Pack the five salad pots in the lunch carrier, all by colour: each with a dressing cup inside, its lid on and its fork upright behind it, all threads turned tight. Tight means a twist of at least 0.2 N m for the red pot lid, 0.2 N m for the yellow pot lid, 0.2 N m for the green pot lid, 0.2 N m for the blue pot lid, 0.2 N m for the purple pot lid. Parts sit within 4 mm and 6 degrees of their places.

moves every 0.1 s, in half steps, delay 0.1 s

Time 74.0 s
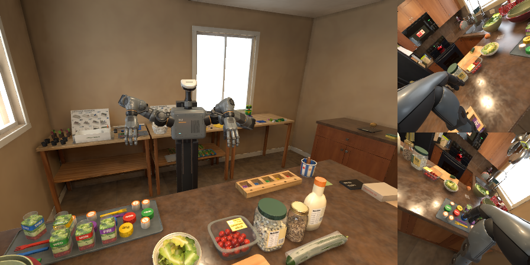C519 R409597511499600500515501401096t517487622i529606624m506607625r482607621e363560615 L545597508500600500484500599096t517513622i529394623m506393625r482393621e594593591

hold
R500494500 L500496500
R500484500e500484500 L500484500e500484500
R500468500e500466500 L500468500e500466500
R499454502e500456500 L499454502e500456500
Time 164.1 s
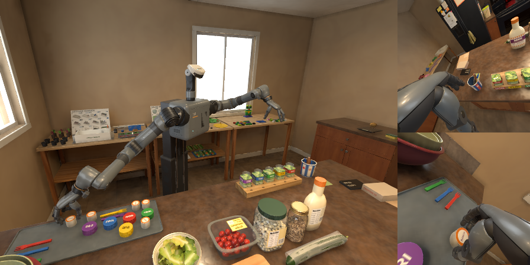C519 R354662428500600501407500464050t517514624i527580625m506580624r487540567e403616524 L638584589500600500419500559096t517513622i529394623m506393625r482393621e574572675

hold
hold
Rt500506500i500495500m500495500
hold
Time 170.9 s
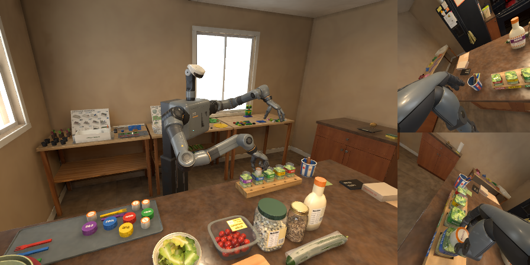C519 R593642508501600500600499508033t517522624i526572624m506570624r487542557e486614477 L638584589500600500419500559096t517513622i529394623m506393625r482393621e574572675

hold
Rt501505499i500497500m500498500
R498500499t499500500i500499500m500500501r500499501
R498496499t499499500i500501500m500501500
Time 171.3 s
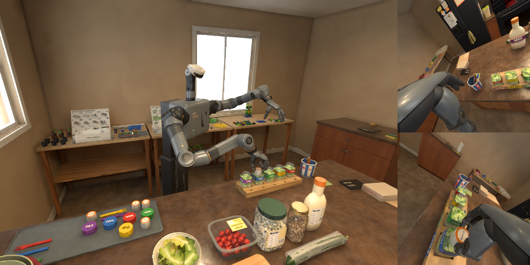C519 R593642508501600500600499508033t517522624i526572625m506570624r486543556e486614477 L638584589500600500419500559096t517513622i529394623m506393625r482393621e574572675

R498490499t499499500i500502500m500502500
R490468492500502500500t500498500i500503500m500503500
R473450481500504500500t500497500i500503500m500503500
R446460458500508500500t500492500i501508500m500508500r500499503
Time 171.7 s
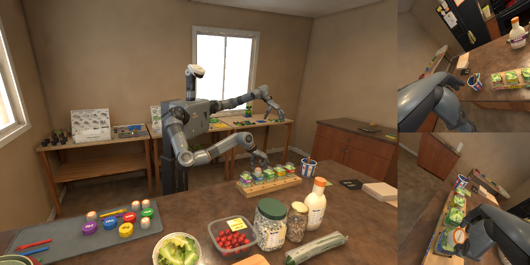C519 R591637506501600500600499507038t516519624i526575625m506573624r487542557e485613476 L638584589500600500419500559096t517513622i529394623m506393625r482393621e574572675

R422482438499512502500t500488500i501512500m500512500r500499505
R404496422502514501500i501509500m500511500r500499505
R394500416502514501500r500500506
R391504412500516500500r500499505
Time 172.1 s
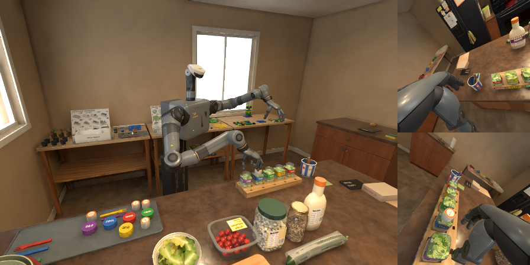C519 R571634490501600500600499497061t516508624i527586625m506586624r487541563e463611470 L638584589500600500419500559096t517513622i529394623m506393625r482393621e574572675

R393504413499520502500
R391506412499522502500
R391506412499524502500
R390506414502526501500
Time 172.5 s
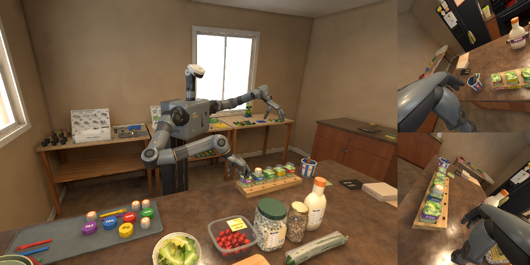C519 R548634471500600500598500481063t516507624i527586625m506586624r487540566e436605471 L638584589500600500419500559096t517513622i529394623m506393625r482393621e574572675

R391504412502530501500
R391504412499534502500
R392506415499536502500
R389506418499540502500
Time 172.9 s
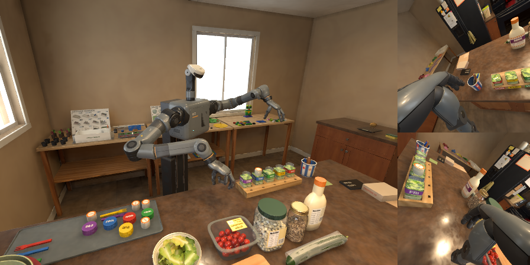C519 R528635455500600500592500462063t516507624i527586625m506586624r487540566e420599478 L638584589500600500419500559096t517513622i529394623m506393625r482393621e574572675

R385506423499544502500
R380506429499546502500
R374506438500548500500
R370506447500550500500
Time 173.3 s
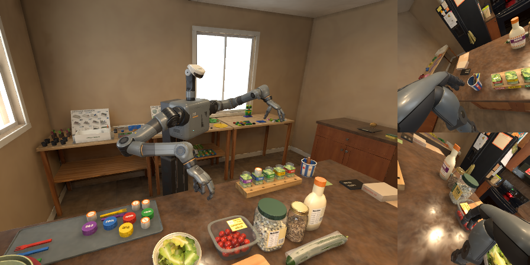C519 R504636439500600500576500435063t516507624i527586625m506586624r487540566e406599491 L638584589500600500419500559096t517513622i529394623m506393625r482393621e574572675

R367508456499552502500
R362508467501552503500
R360508477502554501500
R360510488502556501500
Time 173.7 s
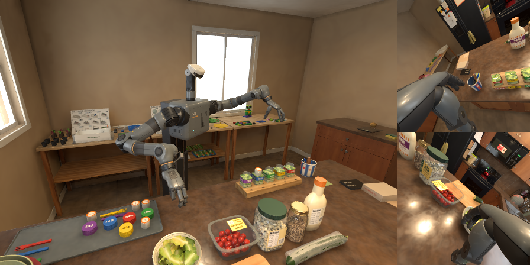C519 R475637430500600500547500412063t516507624i527586625m506586624r487540566e397602508 L638584589500600500419500559096t517513622i529394623m506393625r482393621e574572675

R361512497500556500500
R360516505499554502500e498520584
R361520512501554503500e514536581
R362522515502554501500e520536573
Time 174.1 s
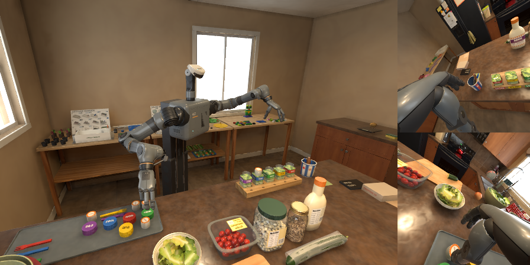C519 R446639429500600499509499400063t516507624i527586625m506586624r487540566e394604526 L638584589500600500419500559096t517513622i529394623m506393625r482393621e574572675

R364524516502554501500e533544561
R364526516502554501500e533538550
R364528516502552501500
R364528516502550501500
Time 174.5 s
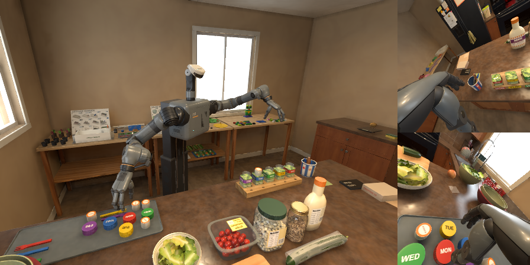C519 R416642432500600500471500404063t516507624i527586625m506586624r487540566e400612540 L638584589500600500419500559096t517513622i529394623m506393625r482393621e574572675

R364526516500550500500
R366524517500550500500
R375524516500546500500
R400530513502536501500
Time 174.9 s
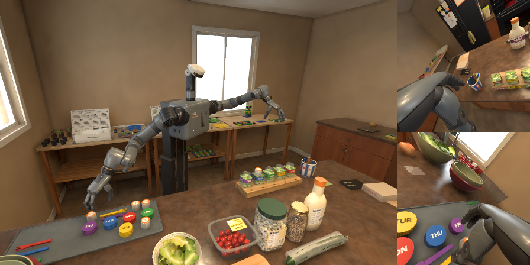C519 R384647435500600500436500423063t516507624i527586625m506586624r487540566e402614543 L638584589500600500419500559096t517513622i529394623m506393625r482393621e574572675

R428534507502528501500e499504491
R464524505500516500500
R490510503
hold
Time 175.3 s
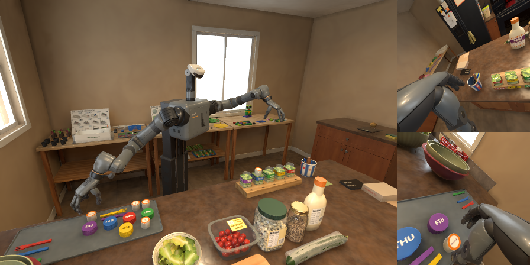C519 R374651436500600500426500432063t516507624i527586625m506586624r487540566e402615542 L638584589500600500419500559096t517513622i529394623m506393625r482393621e574572675

hold
R500502500
hold
R500512500t501504500i500495500m500495500
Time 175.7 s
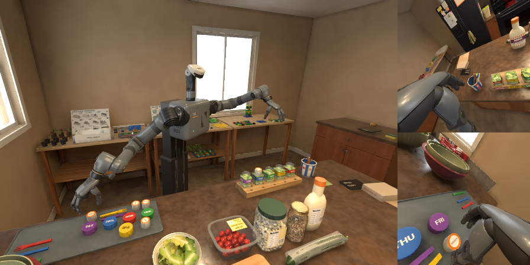C519 R374652436500600500426500432063t516507624i527586625m506586624r487540566e402615542 L638584589500600500419500559096t517513622i529394623m506393625r482393621e574572675

R501528498
R501540498t500505500m500495500
R501542498t500500499i500499500m500500501
R500534500t500504500i500498500m500498500r500501499
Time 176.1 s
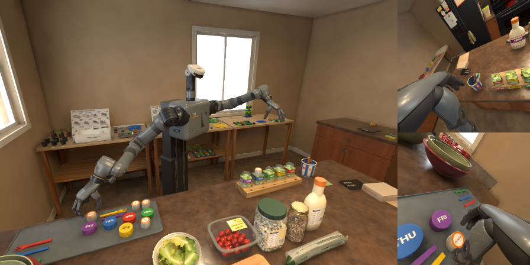C519 R374658435500600500426500432054t517511624i527581625m506581624r487540566e403616542 L638584589500600500419500559096t517513622i529394623m506393625r482393621e574572675

R500524500t500501500i500499500m500499500r500501500
R500514500t500503501i500499500
Rt500501500r500500501
hold
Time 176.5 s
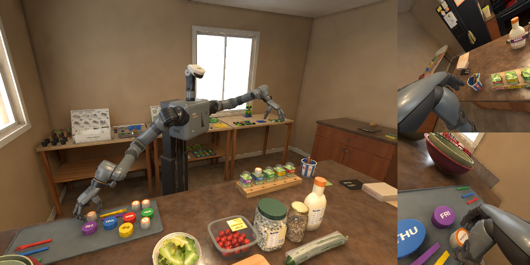C519 R374662435500600500427500432051t517513624i527580625m506581625r487541566e405618542 L638584589500600500419500559096t517513622i529394623m506393625r482393621e574572675

hold
Rt500505500i500495500m500495500
hold
Ri500495500m500495500
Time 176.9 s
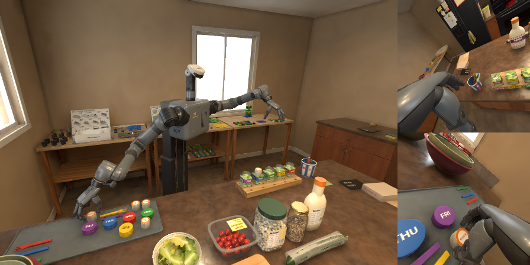C519 R374662435500600500427500432046t517516624i526578625m506578625r487540567e405618542 L638584589500600500419500559096t517513622i529394623m506393625r482393621e574572675

Rt500504500i499495500m500495500
Rt500504500i499495500m500495500
Rt500504500i499494500m500495500
Rt500499500i499494500m500495500
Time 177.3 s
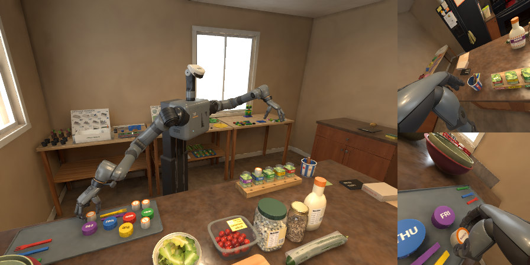C519 R374662435500600500427500432036t517520624i526572625m506572625r487540567e405618542 L638584589500600500419500559096t517513622i529394623m506393625r482393621e574572675

Rt500503499i500498499m500499499
Rt500508499i500498499m500499499r500500498
Rt501513498i500498499m500498499r500500497
R504484500502498501500i500496499
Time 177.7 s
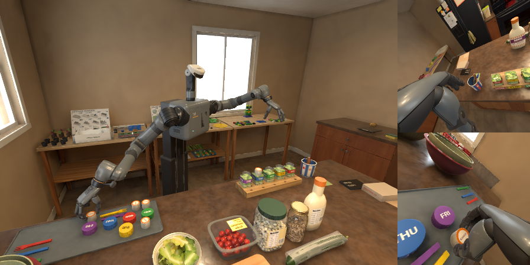C519 R374662435500600500427500432034t517520624i526571625m506571624r487541566e405618542 L638584589500600500419500559096t517513622i529394623m506393625r482393621e574572675

R509456499502496501500t501511498i500494499m500494499r500500497
R529436497500488500500r500500497
R559434494499476497500
R591444489501464498500r500500497e485480509
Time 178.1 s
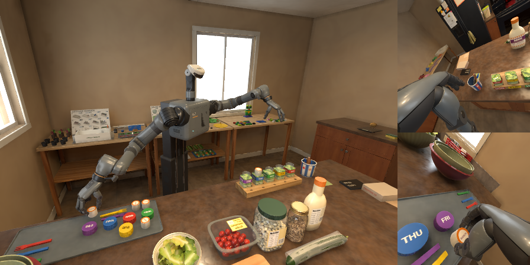C519 R381651435500600500433500426033t517522623i526570625m506571625r487541562e402615543 L638584589500600500419500559096t517513622i529394623m506393625r482393621e574572675

R617460487500456500500e488484504
R632472485500452500500e493492497
R636476484499450497500r500501497e495496487
R639474483499450497500e492494477
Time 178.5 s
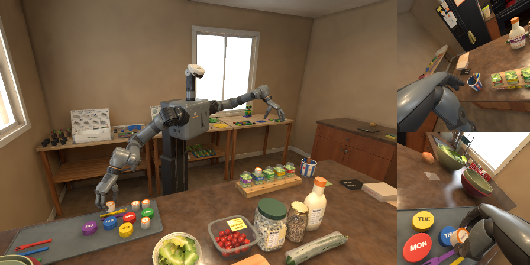C519 R408644432500600500462500407033t517522623i526570625m506571625r487541559e400613542 L638584589500600500419500559096t517513622i529394623m506393625r482393621e574572675

R641474484500448500500
R641476484500446500500
R638476485499446497500r500501499
R638474485499444497500
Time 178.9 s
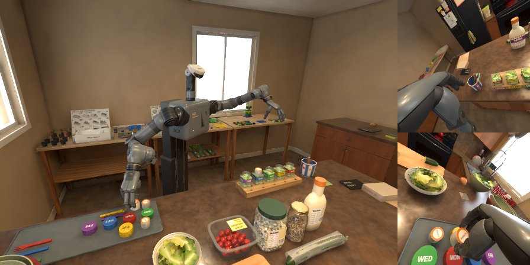C519 R434640430499600501495501400033t517522623i526570625m506571625r487542557e399612536 L638584589500600500419500559096t517513622i529394623m506393625r482393621e574572675

R640474486499442497500
R639474492501442498500e499486418
R639474498501444498500
R637476508499444497500
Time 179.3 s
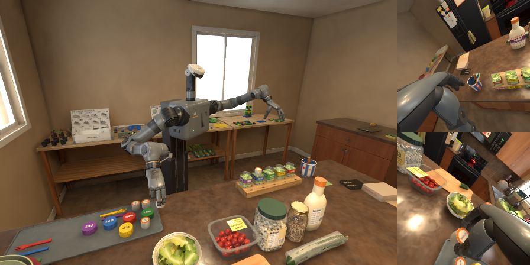C519 R467634429500600501541501409033t517522623i526570625m506571625r486542556e400609516 L638584589500600500419500559096t517513622i529394623m506393625r482393621e574572675

R638480517499442497500
R639486529499444497500
R636490538499446497500
R633492550499448497500
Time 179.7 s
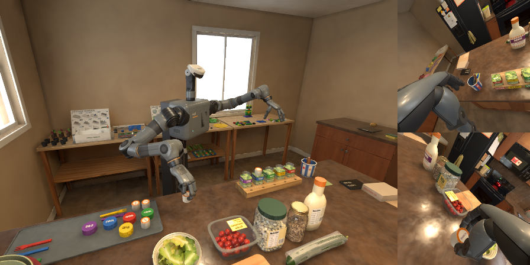C519 R493632434500600501571501430033t517522623i526570625m506571625r486542556e404608503 L638584589500600500419500559096t517513622i529394623m506393625r482393621e574572675

R627494558501450498500
R624494568501452498500
R618494576499456497500
R614494585499460497500
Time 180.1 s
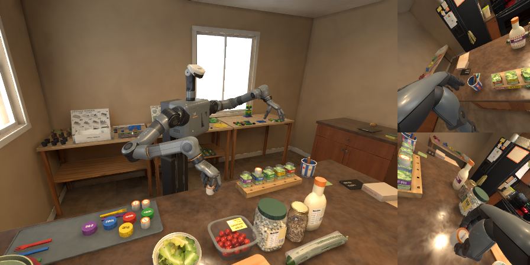C519 R519631448500600501592501460033t517522623i526570625m506571625r486542556e414605487 L638584589500600500419500559096t517513622i529394623m506393625r482393621e574572675

R609492592501462498500
R606492595501466498500
R603494596501468498500
R603494598502472496500
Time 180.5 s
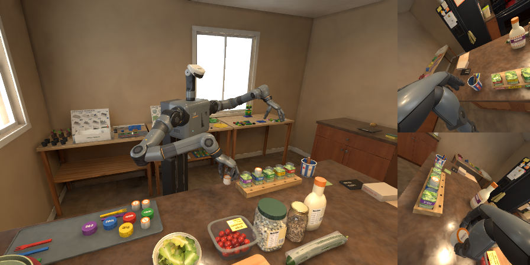C519 R541630468499600500599501486033t517522623i526570625m506571625r486542556e429605475 L638584589500600500419500559096t517513622i529394623m506393625r482393621e574572675

R602494600502474496500
R601494597501476498500
R598494594501478498500
R585502582501482498500
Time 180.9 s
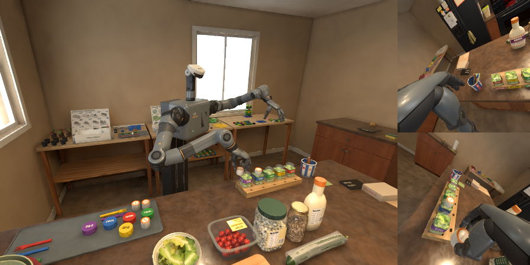C519 R562629489500600501600500505033t517522623i526570625m506571625r486542556e452608469 L638584589500600500419500559096t517513622i529394623m506393625r482393621e574572675

R563516562501486498500
R539520537501492498500
R515510515
hold
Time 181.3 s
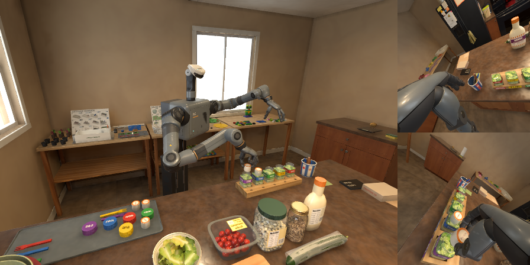C519 R574632500500600501599500514033t517522623i526570625m506571625r486542556e468611470 L638584589500600500419500559096t517513622i529394623m506393625r482393621e574572675

hold
R500500500
R501508503499500497500
R498522506497500497500
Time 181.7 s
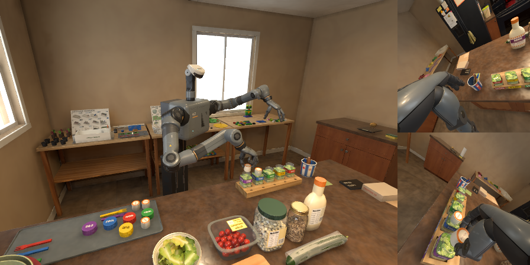C519 R574632500501600501599499513033t517522623i526570625m506571625r486542556e468612471 L638584589500600500419500559096t517513622i529394623m506393625r482393621e574572675

R498530506
R497528501
R500524500
R500522500
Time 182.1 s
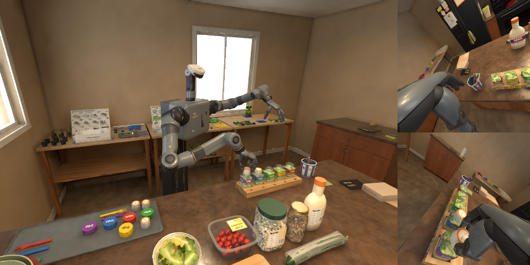C519 R573638501502600500599498513033t517522623i526570625m506571625r486542556e466614472 L638584589500600500419500559096t517513622i529394623m506393625r482393621e574572675

R500520500
R500518500
R500514500
Rt502510498m500494498
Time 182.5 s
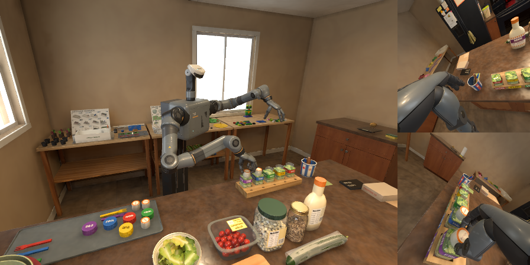C519 R573642501502600500599498513033t517522624i526570625m506571625r486542556e465615473 L638584589500600500419500559096t517513622i529394623m506393625r482393621e574572675

R500504500500500500500
R500504500
hold
Rt501506499i500498499m500498499
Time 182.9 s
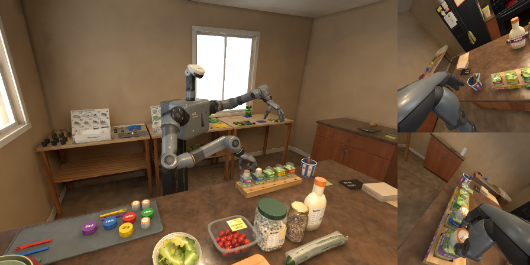C519 R573642501503600500599498514033t517521623i526570625m506570624r486542556e465615473 L638584589500600500419500559096t517513622i529394623m506393625r482393621e574572675

Rt500501500i500501500m500500501
R500498500t500499500m500501500
R500494500t500498500i500502500m500502500
R495480496500502500500t500498500i500502500m500503500
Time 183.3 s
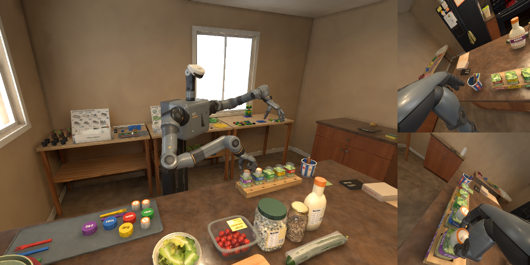C519 R573642501502600500599498513036t517519624i526571625m506571625r486542556e465615473 L638584589500600500419500559096t517513622i529394623m506393625r482393621e574572675

R490458487500504500500t500498500i500503500m500503500
R476450469500510500500t500492500i501509500m500509500r500499504
R460456445500518500500t500493500i501509500r500498506
R444468421501526503500m500507500r500498508
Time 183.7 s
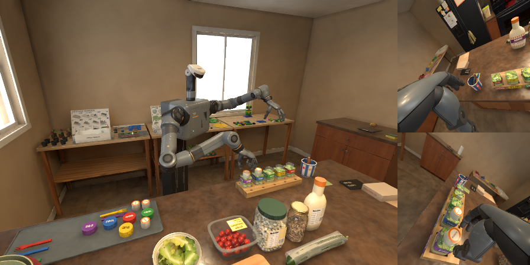C519 R570633496503600499600498508047t517515624i526577625m506578624r487542558e464613471 L638584589500600500419500559096t517513622i529394623m506393625r482393621e574572675

R433476406501532503500
R429478400502536501500m500501500r500500504
R427480399502538501500
R427480399501538503500r500500502e432482509
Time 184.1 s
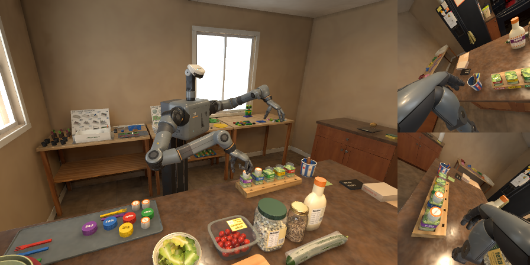C519 R554628473502600500598498480054t517511624i527582624m506582624r487540566e444607470 L638584589500600500419500559096t517513622i529394623m506393625r482393621e574572675

R429480400501534503500e441484513
R436480409499528502500
R449484425499522502500
R466490451499514502500
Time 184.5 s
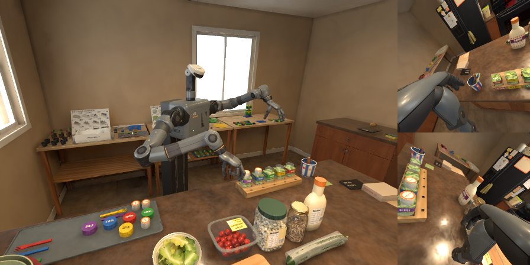C519 R542624456501600500592499461055t517511624i527582624m506582624r487540567e435604472 L638584589500600500419500559096t517513622i529394623m506393625r482393621e574572675

R483496478
hold
hold
R502500501
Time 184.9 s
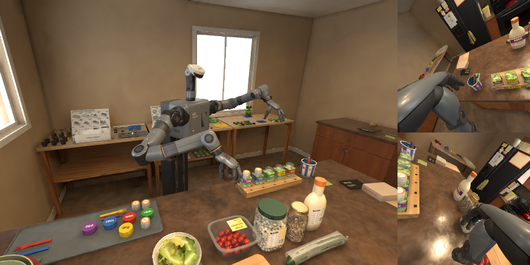C519 R539623451500600500591500458055t517511624i527582624m506582624r487540567e432603472 L638584589500600500419500559096t517513622i529394623m506393625r482393621e574572675

hold
B500500501
B500500507
B499500518
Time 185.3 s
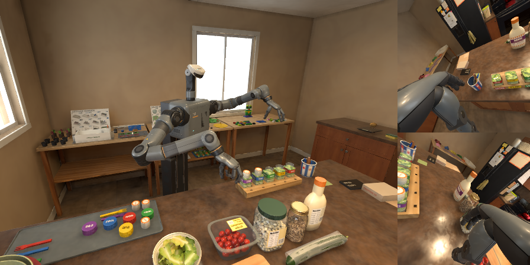C519 R539623451500600500591500458055t517511624i527582624m506582624r487540567e432603472 L638584589500600500419500559096t517513622i529394623m506393625r482393621e574572675

B497500532
R503500503 L500500504 B496500544
R502498505 B496500554
L500500506 B496500563
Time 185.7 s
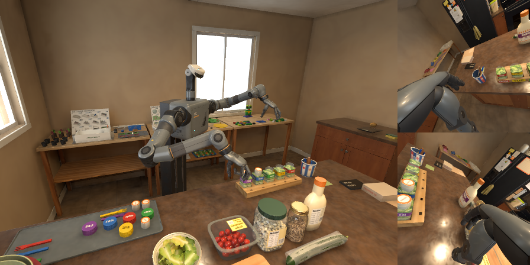C519 R552623458500600500594500467055t517511624i527582624m506582624r487540567e440603469 L636584606500600500414500550096t517513622i529394623m506393625r482393621e566572683

B495500570
R502500501 B494500575
L497498501 B494500578
B494500579
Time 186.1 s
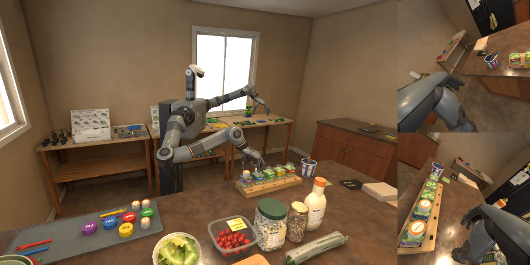C519 R575623478500600500599500487055t517511624i527582624m506582624r487540567e463603465 L626584640500600500405500531096t517513622i529394623m506393625r482393621e543572699

B494500579
B494500575
B494500569
B495500561
